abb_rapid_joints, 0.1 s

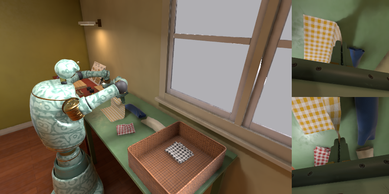R joints 118 11 -109 88 -105 88 -43, 527 -20 166, 15 -1 -99, 99 0 15, 2. L joints 99 50 -84 104 121 -112 1, 523 248 168, 14 1 -99, 99 1 14, 2. Torso joints 283. Base. Camera -72 -1158 819, 54 72 -43, 80 -60 0
T_ROB_R: MoveAbsJ [118.1,11.3,-109.0,87.7,-105.1,88.2,-42.6], vmax, fine, tool0;
T_ROB_R: g_MoveTo 1.7;
T_ROB_L: MoveAbsJ [99.3,49.9,-83.5,104.3,121.0,-112.3,1.3], vmax, fine, tool0;
T_ROB_L: g_MoveTo 1.7;
Set_torso [283.3];
Set_base [0.0,0.0,0.0];

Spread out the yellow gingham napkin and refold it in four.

T_ROB_R: MoveAbsJ [115.3,9.5,-110.1,81.5,-104.6,87.5,-46.7], vmax, fine, tool0;
T_ROB_R: g_MoveTo 0.0;
T_ROB_L: MoveAbsJ [96.6,47.3,-83.0,98.5,118.8,-111.0,-3.2], vmax, fine, tool0;
T_ROB_L: g_MoveTo 0.0;
Set_base [0.0,0.1,0.0];
